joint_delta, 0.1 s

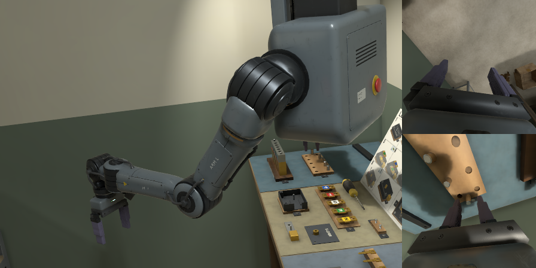R joints 28 28 45 46 19 -73 -3, 413 -755 45, 8 -19 -98, 92 38 0, 38. L joints 32 -1 0 65 -7 -98 8, 609 221 94, 0 0 -100, 0 100 0, 94. Torso joints 536. Camera -462 1088 777, 60 -75 -29, -80 -59 -12

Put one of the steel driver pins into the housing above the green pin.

R500500500500499500499462
